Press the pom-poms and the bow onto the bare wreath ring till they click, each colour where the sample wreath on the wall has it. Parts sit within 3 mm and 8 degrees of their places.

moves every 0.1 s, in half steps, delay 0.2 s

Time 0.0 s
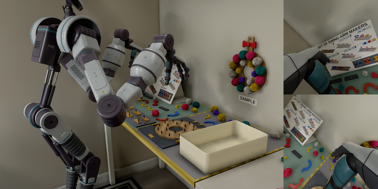C517 R543591615501600500574499568119t521486652i530630654m506630655e462603529 L487590739501600500426500432119t521514652i530370654m506370654e414629688

hold
B500499500
B499496498
B498493496
B497489495
B496485494
B495481492
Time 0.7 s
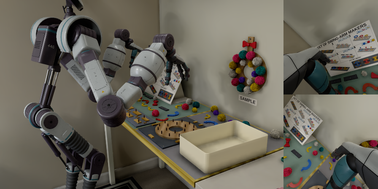C517 R543591613501600500574499567119t521486652i530630654m506630655e463603527 L488590737501600499426500433119t521514652i530370654m506370654e415629687

B494478490
B494475489
B493472487
B492470486
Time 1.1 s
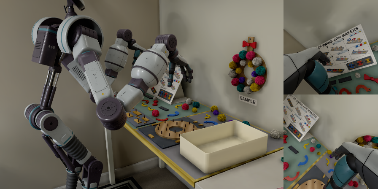C517 R546591602501600500576499566119t521486652i530630654m506630655e464603518 L494590727501600499424500434119t521514652i530370654m506370654e420629679

B491468485
B491465485
B490464484
B490463483
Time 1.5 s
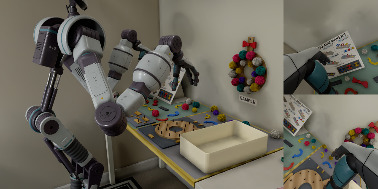C517 R551591583501600500578499562119t521486652i530630654m506630655e465603503 L504590710501600499422500438119t521514652i530370654m506370654e427629665

B490462483
B490461483
B489461482
B489461482
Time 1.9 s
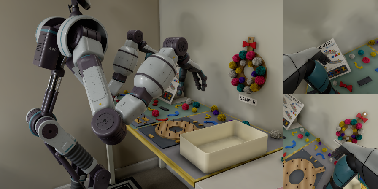C517 R555591560501600500581499558119t521486652i530630654m506630655e465603484 L514590689501600499419500442119t521514652i530370654m506370654e436629648

B490461483
B490462483
B491464484
B491466485
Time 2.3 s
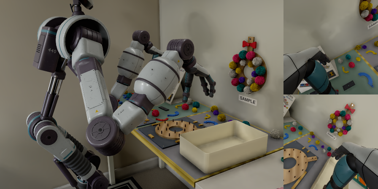C517 R559591535501600500584499554119t521486652i530630654m506630655e465603463 L525590666501600499416500446119t521514652i530370654m506370654e444629629

B491468485
B492470486
B493472488
B494475489
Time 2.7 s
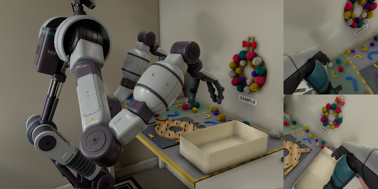C517 R561591512501600500587499550119t521486652i530630654m506630655e463603446 L533590645500600499413500450119t521514652i530370654m506370654e451629611

B494478490
B495482491
B496485493
B497489495
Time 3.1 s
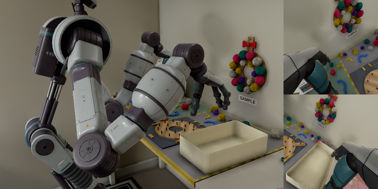C517 R562591496501600500588499547119t521486652i530630654m506630655e462603432 L538590629500600500412500453119t521514652i530370654m506370654e455629599

B498492497
hold
hold
hold
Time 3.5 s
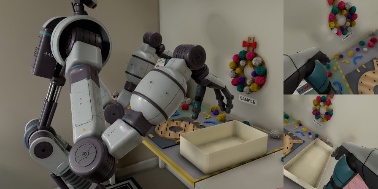C517 R561591488501600500589499546119t521486652i530630654m506630655e461603426 L540590622501600500411500454119t521514652i530370654m506370654e457629593

hold
hold
hold
E503500
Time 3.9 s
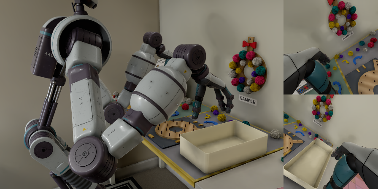C517 R561591488501600500589499546119t521486652i530630654m506630655e461603426 L540590622501600499411500454119t521514652i530370654m506370654e457629593

E519500
E543500
E561500
E559500
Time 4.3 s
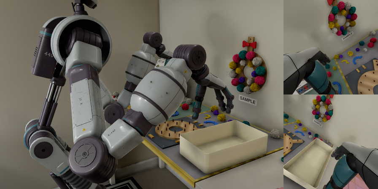C517 R562591488501600500589499546119t521486652i530630654m506630655e461603426 L541590622501600499411500454119t521514652i530370654m506370654e457629592

hold
hold
hold
hold
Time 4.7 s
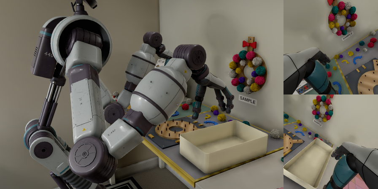C517 R562591488501600500589499546119t521486652i530630654m506630655e461603426 L541590622501600499411500454119t521514652i530370654m506370654e457629592

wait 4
Ri501500500
Ri502500500m501500500
Ri503500500m503500500
hold
Rm502500500
hold
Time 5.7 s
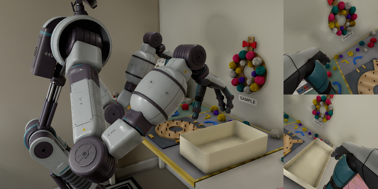C517 R562591488501600500589499546119t521486652i532629654m507630655e461603426 L540590622501600499411500454119t521514652i530370654m506370654e457629592

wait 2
R502502519500498500500t500502501i501495501m500497500 L497508514e493508523
R506502540500494500500t500506501i501491501m500494500 L491518531e485518548
R507504569500492500500t500509501i500489500m500491500 L487528552e474526574
R509506590500488500500t500511501i500490500m500490500 L484536566e464530599
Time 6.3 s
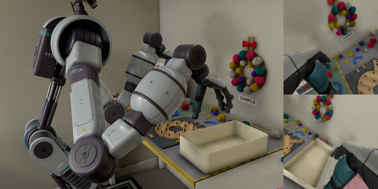C517 R562591489501600500589499546119t521487652i533628654m509629655e462603426 L540590622501600500411500455119t521514652i530370654m506370654e456629594

R512504603500486500500t500511501i500491500m500490500 L479542577e450532624
R513506607500486500500i500490500m500489500 L476548583e437528640
R513506609502486500500i500490500m500489500 L475548587e425520645
R513506609502486500500t500501498i500489500m500489500 L475548587500500500500e417510644
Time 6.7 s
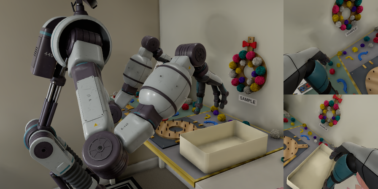C517 R564592507501600499585500553096t521499655i534613655m509617654e473598426 L537598635500600500411500455119t521514652i530370654m506370654e449635615

R513508609502486498500t500505499i500489500m500490500 L475550587e411500642
R513506609502486498500t500508500i500495500m500490500e589450515 L478548583e409490636
R513506599502486500500t500510500i500495500m500495500e585428506 L481540569e422486606
R513504583502488500500t500510500i500496500m500495500e574430508 L484528554e444490561
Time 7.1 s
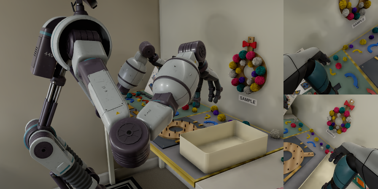C517 R567594530501600499579500562076t522505653i534599655m509603655e491590428 L532608654500600501411500454119t521514652i530370654m506370654e432638646

R510506576504490501500t500510500m500496500e561478530 L487524542
R511506580504490499500t500502500i500498500m500498500 L491520531
R511506590502488498500 L494516525
R513504601502486500500t500502500m500499500 L496510518
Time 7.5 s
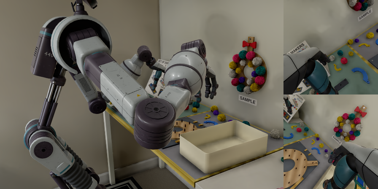C517 R569595549500600499573501568057t522517653i534594655m509595655e508578432 L528615666500600500411500455119t521514652i530370654m506370654e419636661

R513506607502486500500t500505500
R513506609500486498500
R511506611500486498500t500511499i500495500m500494499
R513506609500484498500t500501500i500501500m501500500
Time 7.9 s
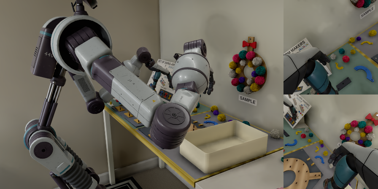C517 R572596570500600500566500575054t522519654i534593655m509594654e521589452 L527617670500600500411500455119t521514652i530370654m506370654e416636662

R513506609502484500500i500502500m500501500
R513506609502486500500
R513506609500486498500
R513508609500486498500
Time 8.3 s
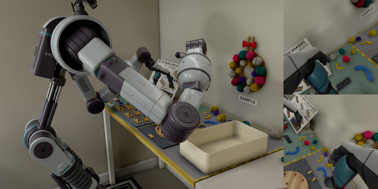C517 R574598594500600500557500582049t522524653i534593655m509593654e531596475 L527617670500600500411500454119t521514652i530370654m506370654e416636662

R513506609502486498500
R513506609502486498500
R513506609502486498500
R513508609502486498500
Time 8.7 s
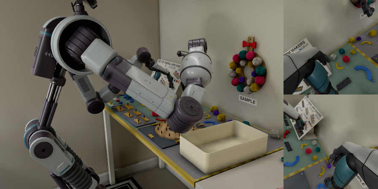C517 R577599617500600499548501588051t521522654i534594655m509593654e538598498 L527617670500600500411500454119t521514652i530370654m506370654e416636662

R513508607502486498500
R513508607500486500500
R515510608500486500500
R514522603502486498500
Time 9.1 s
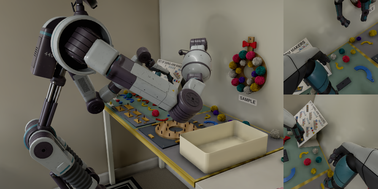C517 R580601641500600500538500592051t521522654i534594655m509593654e542596519 L527617670500600500411500454119t521514652i530370654m506370654e416636662

R512542595502486498500
R510568576502488498500
R509588553502488498500
R508600530502488498500
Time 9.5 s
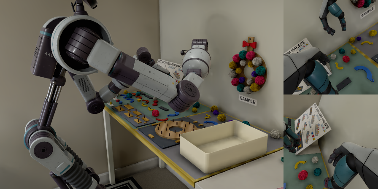C517 R583606663499600499528501596051t521522654i534594655m509593654e542592540 L527617670500600500411500454119t521514652i530370654m506370654e416636662

R505598515502490498500
R503580505502494498500
R500556500
R500528500
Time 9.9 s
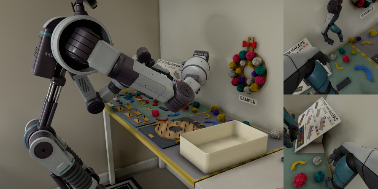C517 R584625672500600499519501598051t521522654i534594655m509593654e537596547 L527617670500600500411500454119t521514652i530370654m506370654e416636662

R500512498502500500500
R500504498
hold
hold
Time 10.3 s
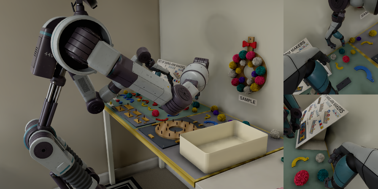C517 R584633673500600500518500598051t521522654i534594655m509593654e535599546 L527617670500600500411500454119t521514652i530370654m506370654e416636662

R500512502
R499530504t500502500i500499500
R499552504t500505500i500495500m500496500
R500562502t500506500m500495500
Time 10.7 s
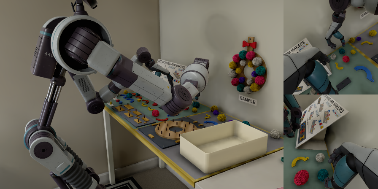C517 R584634673500600500518500598051t521522654i534594655m509593654e535599546 L527617670500600500411500454119t521514652i530370654m506370654e416636662

R500558502t500505500i500495500m500495500e490512500
R500544502t500505500i500495500m500495500
R500522500t500504500i500495500m500495500
Rt500499500i500499500m500495500
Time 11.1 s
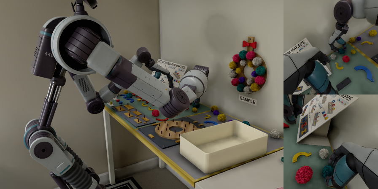C517 R584646673500600500518500598040t522528654i534589655m509589654e532603547 L527618670500600500411500454119t521514652i530370654m506370654e416636662

Rt500502499i500499500m501500500
Rt501512497i499495498m500497498
Rt502521495i499490498m500493497
Rt502524494i499489497m499490497
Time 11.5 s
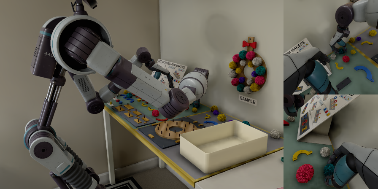C517 R584648673500600500518500598036t522529653i534586655m509585655e532603547 L527617670500600500411500454119t521514652i530370654m506370654e416636662

Rt502522494
R500488500i499488497m499490497
R500470500
R502442500t501519495
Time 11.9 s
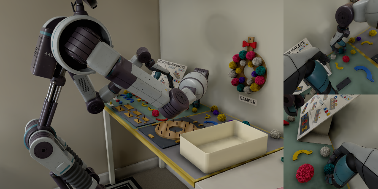C517 R584649673500600500518500598029t522534652i534584654m509584654e532603547 L527617670500600500411500454119t521514652i530370654m506370654e416636662

R501422496
R500406492
R501400484498502502500
R502398472500504502500
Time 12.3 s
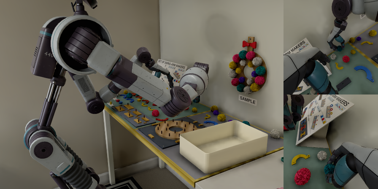C517 R584637673500600500518499598026t522536652i534582654m509582654e534600546 L527617670500600500411500454119t521514652i530370654m506370654e416636662

R502406455500506500500
R501436431500506500500
R502466408500506502500
R503492394e506512405
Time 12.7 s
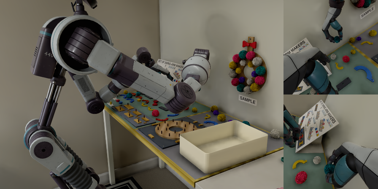C517 R584616667501600500521500598026t522536652i534582654m509582654e539595541 L527618670500600500411500454119t521514652i530370654m506370654e416636662

R503500392498504502500e501510400
R504502390498506502500t502520495i499488498m500490497
R501502392500506502500
R495504392500504502500
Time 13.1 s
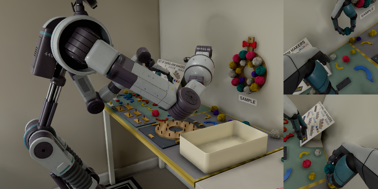C517 R584612646501600500524500597026t522536652i534582654m509582654e541597522 L527617670500600500411500455119t521514652i530370654m506370654e416636662

R489504391500504502500
R483502392500506502500 L500500500
R476502394498506502500
R467502397498504502500
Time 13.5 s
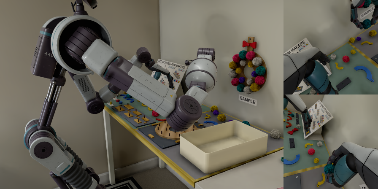C517 R583612623501600501528499596025t522536653i534581655m509582654e537599501 L527617670500600500411500455119t521514652i530370654m506370654e416636662

R459502399500504502500
R450504403500506502500
R444502408500506502500
R437502413498504502500
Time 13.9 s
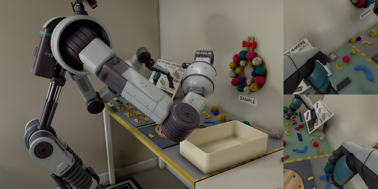C517 R576611601501600500532499595025t522536653i534581655m509581654e530599478 L527618670500600500411500455119t521514652i530370654m506370654e416636662

R432502416498504502500
R428502419500506502500
R425502420500506502500
R428508425500504502500
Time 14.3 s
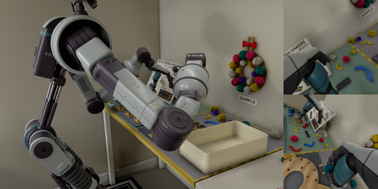C517 R563612582501600500535500594025t522536653i534581655m509581654e520595456 L527617670500600500411500455119t521514652i530370654m506370654e416636662

R434518428500504502500
R443540441499506504500
R456570456
R471590471500504502500
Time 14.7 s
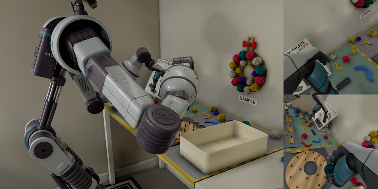C517 R548613566501600500539499592025t522536653i534581655m509581654e508583434 L527617670500600500411500455119t521514652i530370654m506370654e416636662

R485592482500504500500
R493576492
R497556497
R498532500
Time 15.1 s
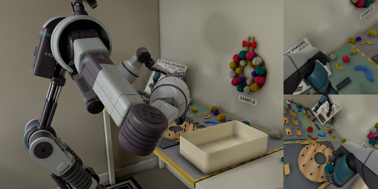C517 R541630559500600500542500591025t522536653i534581655m509581654e498580426 L527617670500600500411500454119t521514652i530370654m506370654e416636662

R500514500
hold
hold
hold
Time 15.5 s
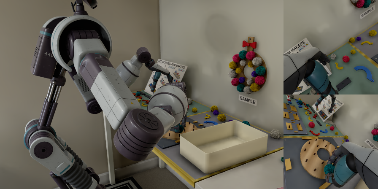C517 R541638559500600500542500591025t522536653i534581655m509581654e495584426 L527617670500600500411500454119t521514652i530370654m506370654e416636662

R500500500500502500500t504526491i498486495m499487495
R502504498t504528490i498485495
R502508498t504531489i498483494m499485494
R502510498
R500510500
